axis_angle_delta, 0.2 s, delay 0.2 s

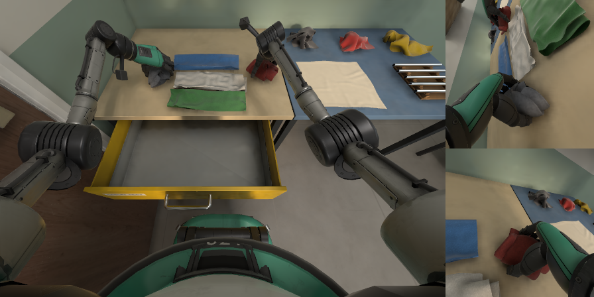R 766 -157 798, 21 16 -96, 77 -64 6, 82, tips 15 1 125, 21 100 126, 4 95 125, -13 95 122, -27 92 108. L 728 264 797, 41 14 -90, -29 96 2, 72, tips 15 -5 125, 20 -92 125, 4 -92 125, -13 -87 122, -28 -88 109. Base. Head 0 50. Camera 163 0 1201, 47 0 -88, 0 -100 0

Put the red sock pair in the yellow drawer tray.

right position: 0.0 0.0 0.0; gripper: 6.5; thumb: 0.0 1.2 0.0; index: 0.0 -0.5 0.0; middle: 0.0 -0.6 0.0; ring: 0.0 -0.3 0.0; little: -0.1 0.2 -0.1
left position: 0.0 0.1 -0.2; rotation: 0.87 0.50 0.01 0.4; gripper: 7.5; thumb: 0.0 0.4 0.0; index: 0.1 0.0 0.1; middle: 0.0 0.0 0.0; ring: 0.0 -0.6 0.0; little: 0.0 -0.6 -0.2
base: 0.0 0.0 0.0
